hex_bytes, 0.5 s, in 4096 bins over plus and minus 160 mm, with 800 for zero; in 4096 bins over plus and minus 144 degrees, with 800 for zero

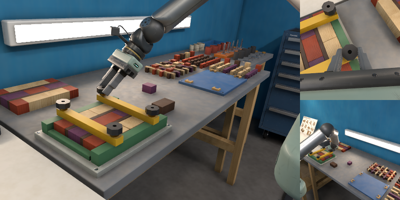R -115 265 706, -57 75 -35, -53 -1 85, 32. Base. Camera 351, 3 38 92, 100 -7 0

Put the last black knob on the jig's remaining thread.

7FA8007FC7FD800803902800800800
